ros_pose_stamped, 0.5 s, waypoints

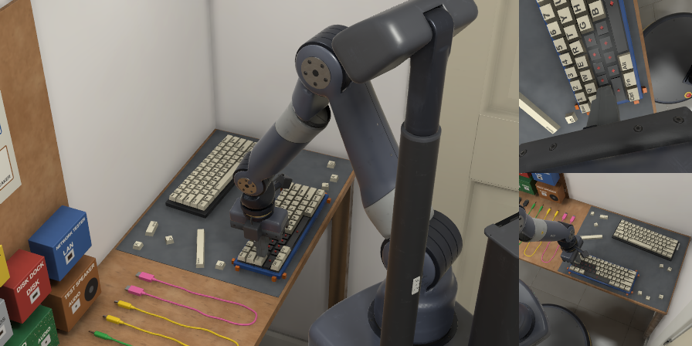R 409 107 42, 8 -11 -99, -83 -56 0, 0. Base. Camera -745 835 1252, 68 -43 -59, -54 -84 -2
pose: {position: {x: 0.4094, y: 0.1065, z: 0.0420}, orientation: {x: 0.881, y: -0.468, z: 0.060, w: 0.029}}
gripper: {position: 0.0000}
base: {forward: 0.0000, left: 0.0000, turn_left: 0.000}

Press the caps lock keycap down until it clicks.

pose: {position: {x: 0.4103, y: 0.1047, z: 0.0498}, orientation: {x: 0.879, y: -0.472, z: 0.058, w: 0.034}}
gripper: {position: 0.0280}
base: {forward: -0.0001, left: -0.0003, turn_left: 0.000}
